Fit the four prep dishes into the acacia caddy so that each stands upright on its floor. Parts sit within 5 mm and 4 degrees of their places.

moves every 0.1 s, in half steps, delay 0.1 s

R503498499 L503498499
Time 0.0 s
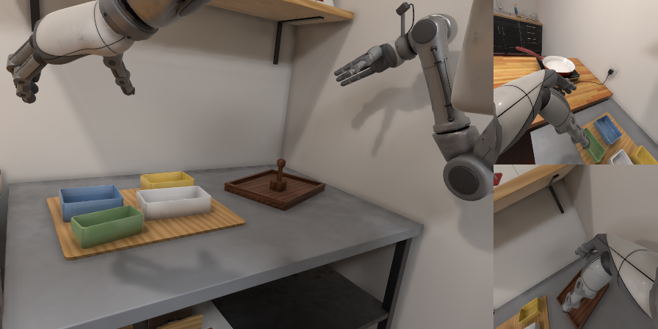C515 R565490492417556503509507599104t509490633i525612635m507613635r489613631e632538431 L442506371477565572594495534104t509510633i525388635m506387635r489387631e456480261

R491496492 L504502498499498494500t501496501i500504501m500504500r500504500
R472492481 L506508494500494486500t501493501i500507501m500507500r500507500
R448488470 L509514489498490477500t502490500i500510500m500510500r500510500
R429484462 L511520488497486469500t502490500i500510500m500511500r500510500
R421480457 L511522488496484466500t502491500i500510500m500511500r500511500
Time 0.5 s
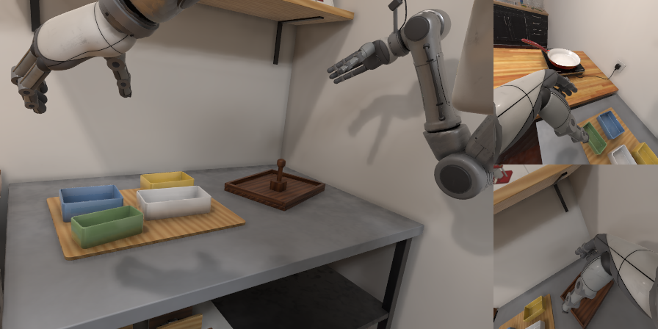C515 R556488487417556503509507599104t509490633i525612635m507613635r489613631e626538432 L443509370481568571591484539088t510501634i525397636m506396635r489396631e456482262

R417480454 L512524486497484464500t502491500i500510500m500511500r500511500
R419480455 L513524487497484464500t502490500i500510500m500511500r500511500
R422482455e441484509 L513522487497484464500t502490500i500510500m500511500r500511500
R434484463e470480523 L512518489497488472500t502490500i500510500m500511500r500511500
R453488473e484482523 L511514491497490479500t502490500i500510500m500511500r500511500
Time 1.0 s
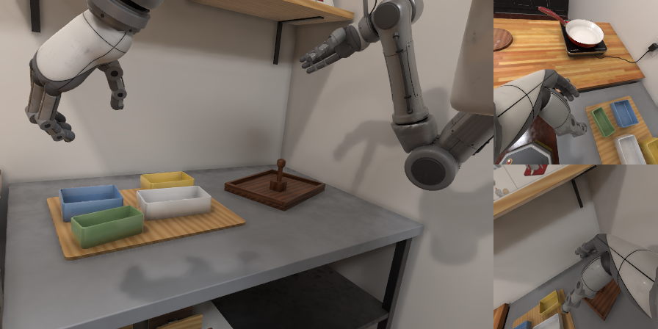C515 R534484475418556504509507599104t509490633i525612635m507613635r489613631e608535434 L446516367495574567574458552056t513486634i525413636m506414635r489413631e456487264

R477492484 L508506496499494487500t502491500i500510499m500511500r500511500
R494496494 L506502499499498494500t501491500i500511499m500510500r500511500
Lt501491500i500506500m500505500r500505500
Lt501491500i500504500m500505500r500505500
Lt500497500i500504500
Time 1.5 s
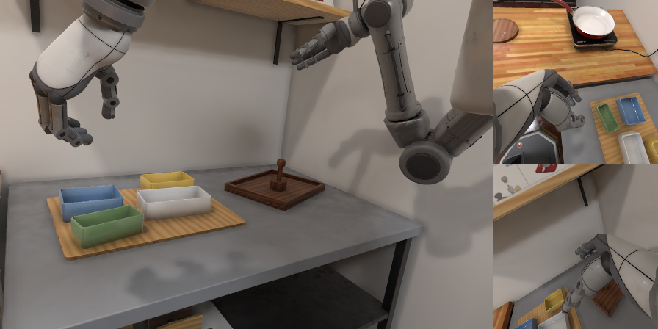C515 R528482473417556503509507599104t509490633i525612635m507613635r489613631e605532437 L447518366498575566568452556028t515472634i525428635m506428635r489428631e456489265

Lt500497500m500503500
Lt501491498i499506499m500503499
R507498500 L506496499t500499500i500501500m500501500
Lt500497499i500502499m500501499
L504496498t499503501i501498501m500499500
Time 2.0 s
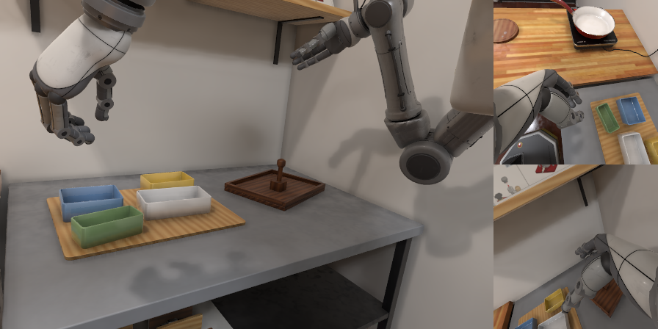C515 R529482473417556503509507599104t509490633i525612635m507613635r489613631e605532437 L447518366498575566568453556016t516465633i524433635m506432635r489431631e456488265

hold
hold
B500500499
B500503492
B500509479
B500515464
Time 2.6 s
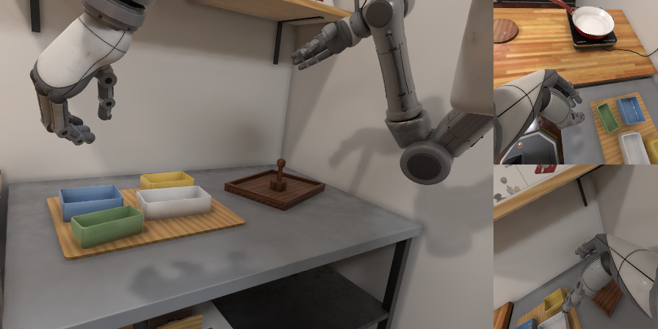C515 R530482473417556504509507599104t509490633i525612635m507613635r489613631e606532436 L448518366499575566569453555019t516467634i525431636m506432635r489431631e456488265

B501521452
B502525441
B502528433
B502530428
B502531426
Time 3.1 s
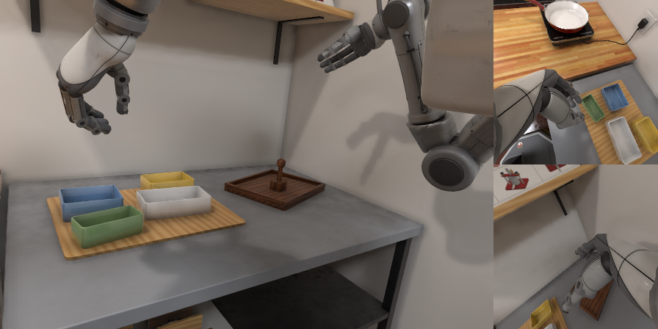C515 R548482476420556519528507596104t509490633i525612635m507613635r489613631e616532426 L447518387511575565578453541019t516467634i525431636m506432635r489431631e436488286

B502531426
B502529430
B502526436
B501522445
R506498499 B500518457
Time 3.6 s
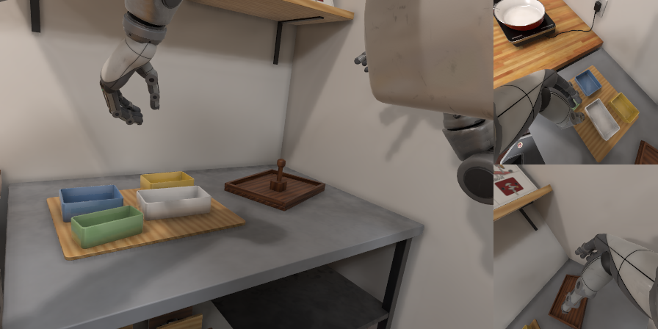C515 R573482475427556540552507585104t509490633i525612635m507613635r489613631e626532408 L452518415528575560586453519019t516467634i525431636m506432635r489431631e416488321

B500512470
B500506485
hold
hold
hold
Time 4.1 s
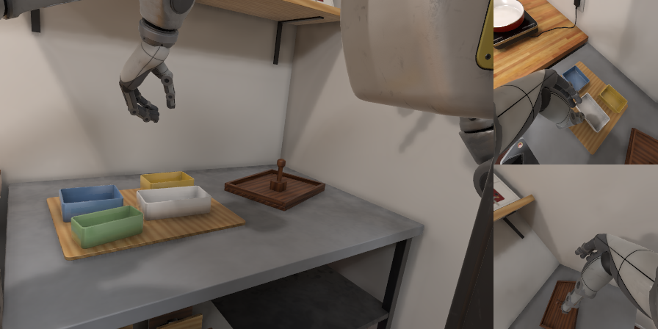C515 R583482472432556546560507580104t509490633i525612635m507613635r489613631e629532401 L457518425534575557587453511019t516467634i525431636m506432635r489431631e411488335

hold
hold
L502500497
L506506494496498495500e501500506
L511518491490492486500e500498507
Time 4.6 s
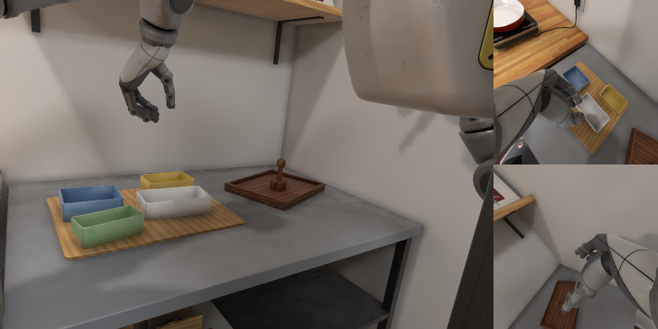C515 R583482472432556546560507580104t509490633i525612635m507613635r489613631e628532402 L457518425534575557587453511019t516467634i525431636m506432635r489431631e411488334

L515532488482486476500e499498509
L518542483475482466500e498496506
L520548477467474459500e499494509
L522552471461464454500e499494512
L524552468453454452500e497490515
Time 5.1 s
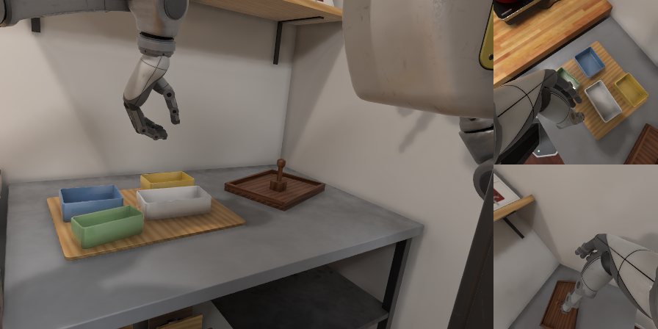C515 R583482472432556546560507580104t509490633i525612635m507613635r489613631e628532402 L461528421545575549570437533019t516467634i525431636m506432635r489431631e411487336

L521548468447444450500e497488515
L515544474441434448500e497490515
L505536482435424449500e497490515
L492530490430414453500e497488512
L477526502430408458500e498490511
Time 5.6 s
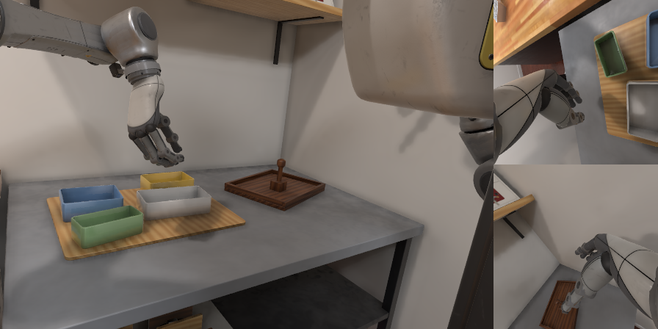C515 R583482472432556546560507580104t509490633i525612635m507613635r489613631e628532402 L465540414555574539505450586019t516467634i525431636m506432635r489431631e410484339

L458526513428404464500e496486509
L438524521427402468500e496486509
L421524529430400472500e497488508
L405524530433402477500e498488506
L391522530441406480500e498486503
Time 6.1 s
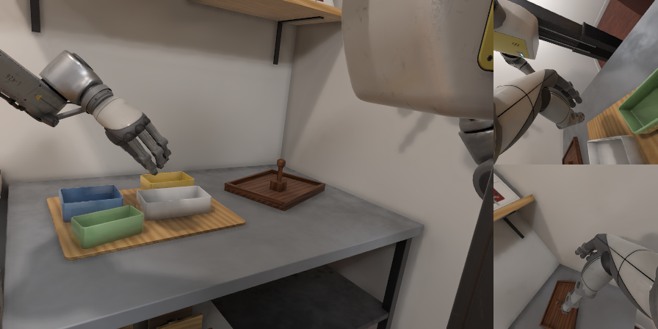C515 R583482472432556546560507580104t509490633i525612635m507613635r489613631e628532402 L452548418547582533424519562019t516467634i525431636m506432635r489431631e409481341

L381520526449412483500e498490503
L378514520456418487500e496490502
L383508513463428490500e497490501
L393502508472438491500e499492502
L411498503480450494500e499494502
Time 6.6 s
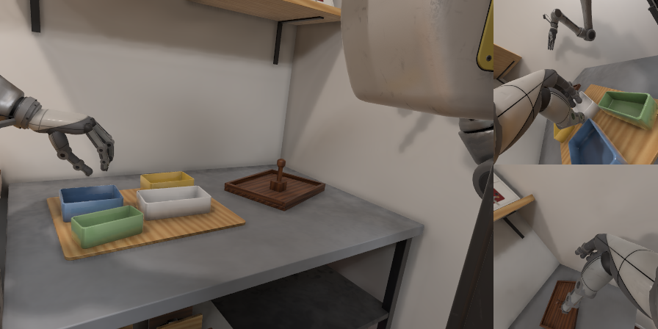C515 R583482472432556546560507580104t509490633i525612635m507613635r489613631e628532402 L420553424538589525413544477019t516467634i525431636m506432635r489431631e408478342

L432496500486462496500e499494502
L455496499491474499500
L479496498497488501500
L497498498499496502500
hold
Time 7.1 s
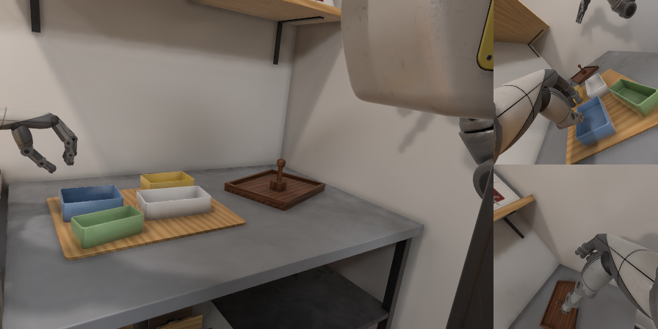C515 R583482472432556546560507580104t509490633i525612635m507613635r489613631e629532402 L403553425535590525427543446019t516467634i525431636m506432635r489431631e407476341

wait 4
L504496498
hold
hold
hold
L504520498
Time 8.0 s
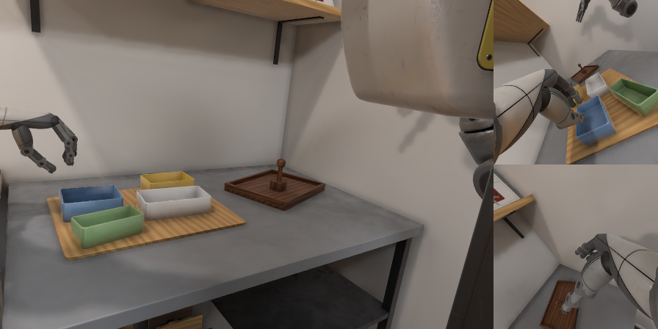C515 R583482472432556546560507580104t509490633i525612635m507613635r489613631e629532402 L403553425534591525427542446019t516467634i525431636m506432635r489431631e407475341

L504542498
L504554498
L503554499
L504556501
L506554499t500498500i500503500m500501501r500502500
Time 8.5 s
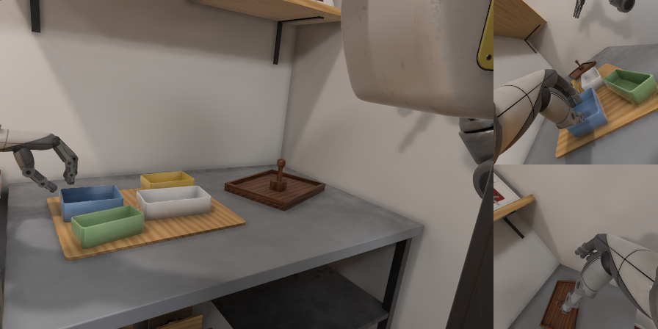C515 R583482472432556546560507580104t509490633i525612635m507613635r489613631e629532402 L403566425535590525428543446019t516467634i525431636m506432635r489431631e410485345

L504550498t501495500i500506499m500504500r500505500
L503542499i500506500m500505500r500505500
L504524498t501496500i500506500m500505500r500505500
Lt501496500i500505500m500505500r500505500
Lt501496500i500506500m500505500r500505500
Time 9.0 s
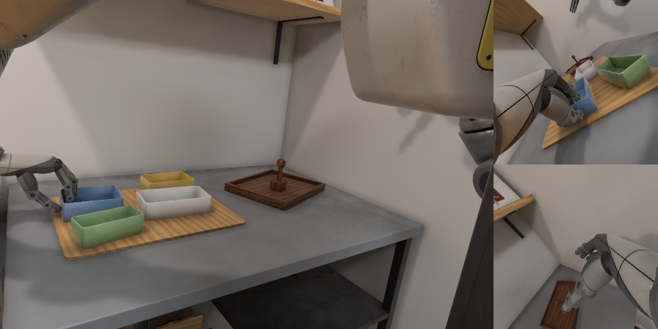C515 R583482473432556546560507580104t509490633i525612635m507613635r489613631e629532402 L403577425534590525427543446008t517462634i525439636m506437635r489437631e416497351

Lt500501500i500506500m500505500r500501500
Lm500505500
Lt501491498i498505498m500502499r500503499
Lt503472489i496513493m500505496r500504498
Lt506458479i495521489m499509494r500506498
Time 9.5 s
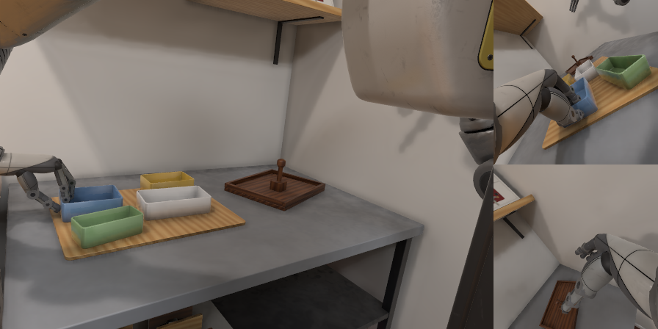C515 R583482472432556546560507580104t509490633i525612635m507613635r489613631e629532402 L403577425534591525427542446003t516462635i525444636m506442636r489439632e416496351

Lt506456474i495523487m499512493r500507497
Lt506458476i495524487
Lt505459476i495525486
Lt505460477i494525487
Lt505459477
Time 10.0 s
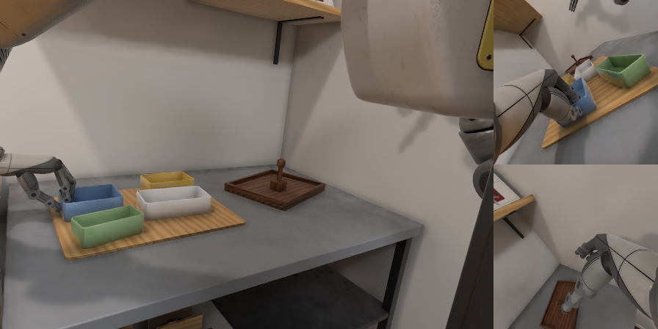C515 R583482472432556546560507580104t509490633i525612635m507613635r489613631e629532402 L403577425534591525427542446000t517457634i525443635m506442635r489440631e416496351

L501494498t505459477
Lt505459477
L504494498t505460477
Lt505460477
Lt505460477i494526486
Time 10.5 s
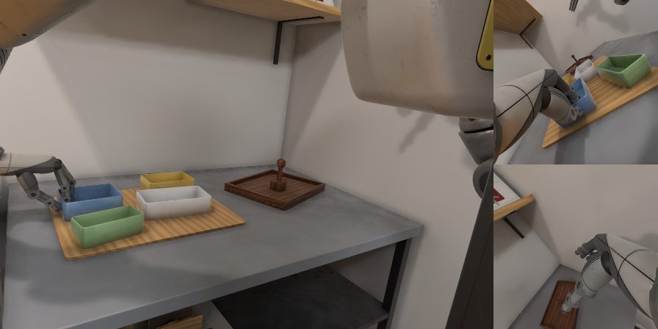C515 R583482472432556546560507580104t509490633i525612635m507613635r489613631e629532402 L403577425534591525427542446000t517457634i525443636m506442635r489440631e416496351

L504482498t505460477
L504464498t504460477
L502444497t504460477
L503428495t504461478
L502428497t504461478i494527485
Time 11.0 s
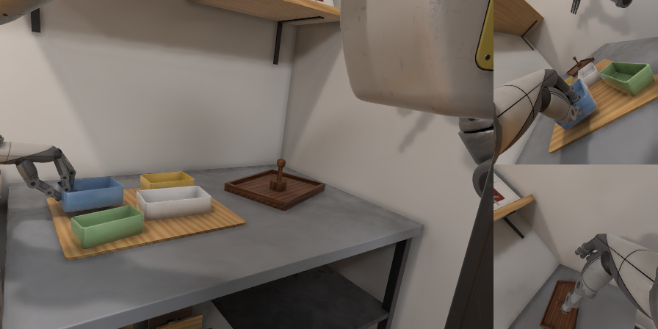C515 R583482472432556546560507580104t509490633i525612635m507613635r489613631e629532402 L403569425534591525427542446000t518456633i525442636m506442635r489441631e413490347

L502444497t504462478i494528485
L504464498t503462478m500513493
L504480498t503462478
Lt503462478
Lt503462479
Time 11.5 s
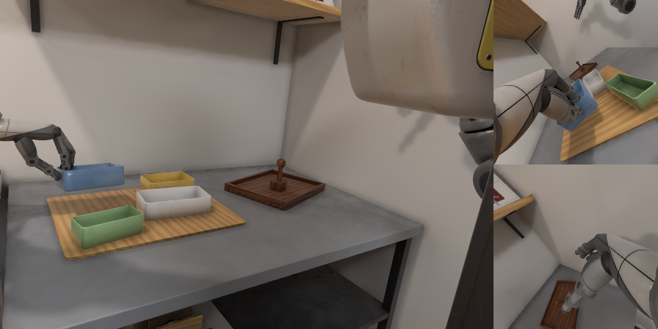C515 R583482472432556546560507580104t509490633i525612635m507613635r489613631e629532402 L403559425534591525427542446000t518456633i525442636m507442635r489441631e409480343

Lt503462479
L502494497504500498500t503462479
Lt503462479
Lt503463479
L516492506t503463479
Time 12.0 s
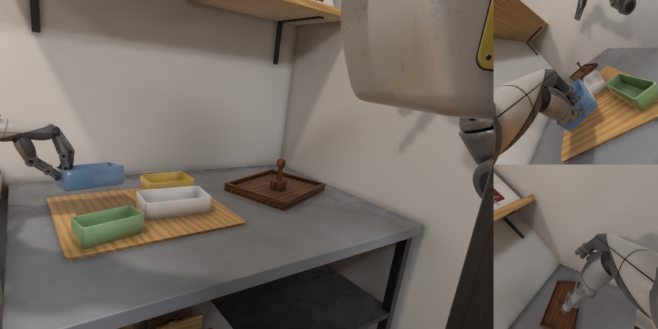C515 R583482472432556546560507580104t509490633i525612635m507613635r489613631e629532402 L403559425534590526427543446000t518456633i525442636m507442635r489441631e409481342

L537486517502498501500t502463479
L560478528t502463479
L580470539502496501500t502463479
L593468545504496501500t502463479
L596468547504496501500t502463479e497480505
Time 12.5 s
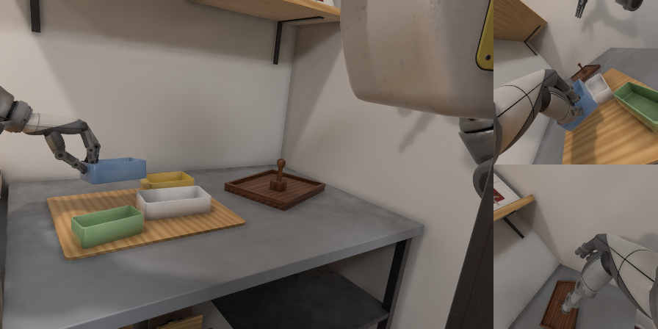C515 R583482472432556546560507580104t509490633i525612635m507613635r489613631e629532402 L417555433532591527428542445000t518456633i525442636m507442635r489441631e407476341

L596470547504496501500t502463479
L595468549503496502500t502463479
L596468547503496502500t502463480
L595466549504496501500t502463480
L596468547504496501500t502463480
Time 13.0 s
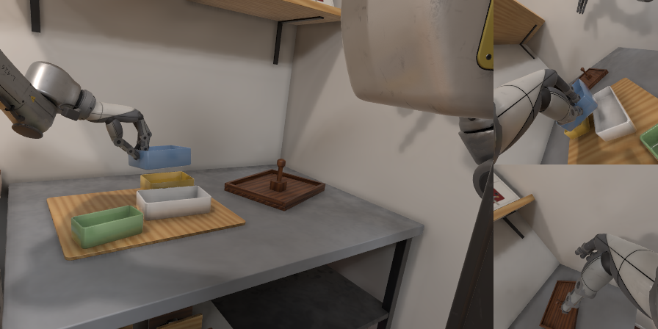C515 R583482472432556546560507580104t509490633i525612635m507613635r489613631e629532402 L442548447529591529429541443000t518456633i525442636m507442635r489441631e407472343

L596470547504496501500t502463480
L595470549504496501500t501463480
L596472550504496501500t501463480
L596476547504496501500t501463480
L598482548504496501500t501463480
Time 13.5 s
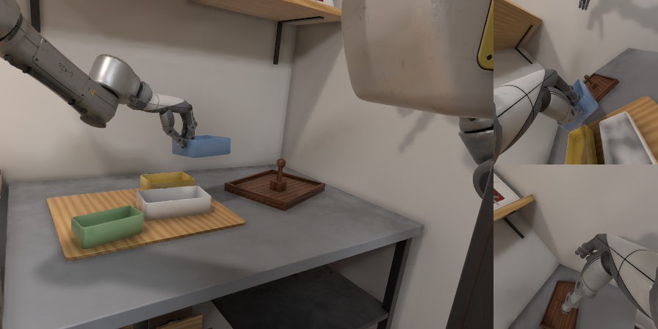C515 R583482472432556546560507580104t509490633i525612635m507613635r489613631e628532402 L466542460527591532431541441000t518456633i525442636m507442635r489441631e409474354

L596486550503496502500t501463480
L598490548503496502500t501463480
L598494548503496502500t501463480
L598496548504496501500t501463480
L598494548506496502500t501464480
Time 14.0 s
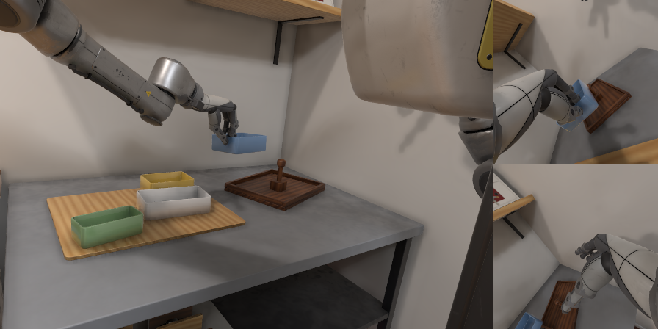C515 R583482472432556546560507580104t509490633i525612635m507613635r489613631e628532402 L492540474523591535432541439000t518456633i525442636m507442635r489441631e416476373

L598494548505494503500t501464480
L596494550t501464480
L595494549503496502500t500464480
L598494548503496502500t500464480
L598494548503494502500t500464480
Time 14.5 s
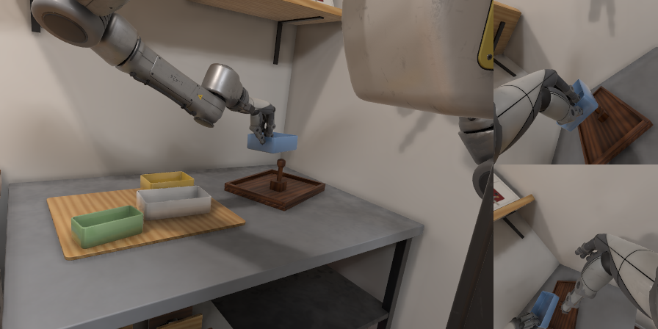C515 R583482473432556546560507580104t509490633i525612635m507613635r489613631e628532402 L517540489520591537434540437000t518456633i525442636m507442635r489441631e430478394

L598496548504496501500t500464480e579506572
L596496547506496502500t500464480e584506568
L593500548505496503500t500464480m498513492e588514559
L591512547503494502500t500464480i494528484
L572538536503494502500t500464480
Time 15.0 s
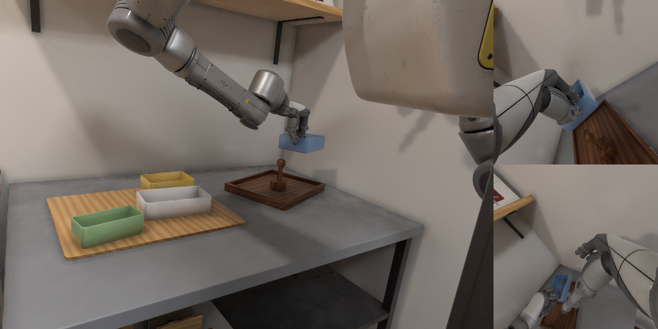C515 R583482473432556546560507580104t509490633i525612635m507613635r489613631e628532402 L542541503516590540435540435000t518456633i525442636m505442635r489441631e450478412

L543572519506494502500t500464481
L516592506t499464480i494528485m502513493
L499594497t499464481
L490578493503498499500t499464481
L486556493t499464480
